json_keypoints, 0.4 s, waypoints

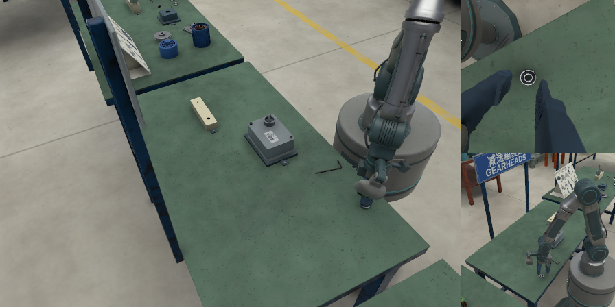R 356 125 867, 10 5 -99, 88 46 11, 43. Base. Camera 1029 326 1717, -46 -53 -72, -71 70 -6
{"arm": {"points": [344.2, 118.8, 986.1, 328.0, 110.5, 863.4, 383.5, 139.2, 870.2]}, "base": [0.0, 0.0, 0.000]}

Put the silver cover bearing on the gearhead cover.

{"arm": {"points": [340.7, 121.4, 951.8, 327.1, 114.6, 829.2, 378.9, 141.5, 836.0]}}
